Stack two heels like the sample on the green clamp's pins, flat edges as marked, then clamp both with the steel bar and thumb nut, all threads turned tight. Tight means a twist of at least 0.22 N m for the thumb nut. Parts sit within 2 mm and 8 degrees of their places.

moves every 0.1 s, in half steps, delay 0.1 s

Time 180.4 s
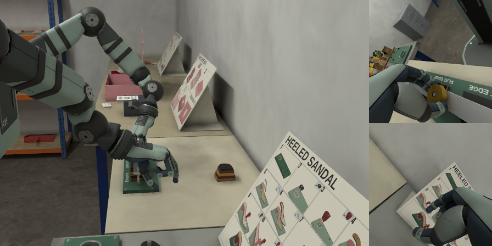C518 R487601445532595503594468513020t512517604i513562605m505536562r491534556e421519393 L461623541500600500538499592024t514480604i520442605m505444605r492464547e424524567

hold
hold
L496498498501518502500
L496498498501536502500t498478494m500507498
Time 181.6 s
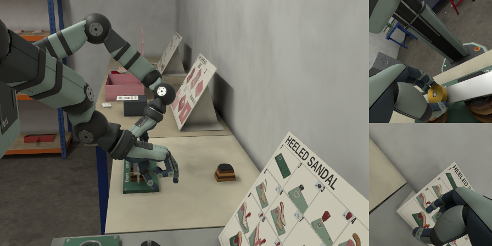C518 R487601445532595503594468513020t512517604i513562605m505536562r491534556e421519393 L461623540500600500582500558024t516481604i519442605m504445604r492464547e430528555

L497498502500504500500t493474491
L495500503500516500500
L494500501500534500500t493476492
L494500501503552501500t493478492i499513496m501505498
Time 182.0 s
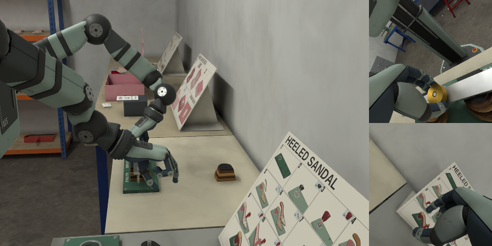C518 R487601445532595503594468513020t512517604i513562605m505536562r491534556e421519393 L461623540501600500586500551024t515480604i520442605m505445605r492464547e430529554

L494500501502564499500t492478493
L493500504500558500500t492479493m501504498
L493500504500546500500t492479493i499512497m500503499
L494500506500528500500t491479493
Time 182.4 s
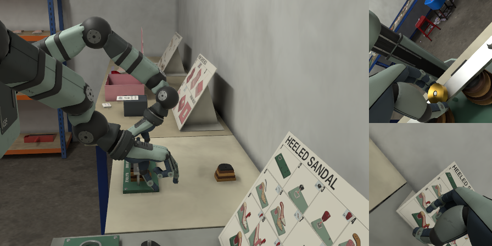C518 R487601445532595503594468513020t512517604i513562605m505536562r491534556e421519393 L460623540500600500599500514025t515481604i519442605m505446604r492464547e432530542

hold
Lt503483495i499515496m500504499
Lt506484496
Lt505489498i500511498m500502500
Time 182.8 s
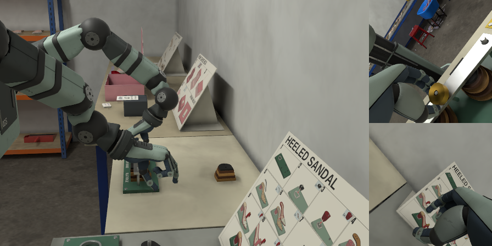C518 R487601445532595503594468513020t512517604i513562605m505536562r491534556e421519393 L460623539500600499600500505014t502473602i519444605m505449604r492464547e432531538

Lt503500500i500502499m500499500
L500500512502498499500t501504501i499498500m500498500
Lt502504501i499498500m500497500
Lt502504501i500498500
Lt503504501i500498500m500497500
